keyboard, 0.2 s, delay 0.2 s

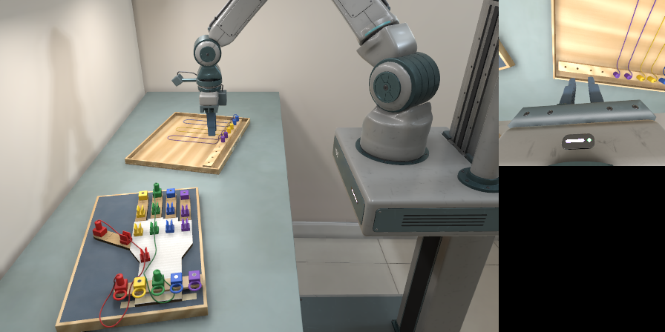R -111 467 1046, 0 100 1, 1 -1 100, 23. Base. Camera 569, 0 49 87, 100 1 0

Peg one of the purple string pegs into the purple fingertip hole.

> d10 f7 w45 e5
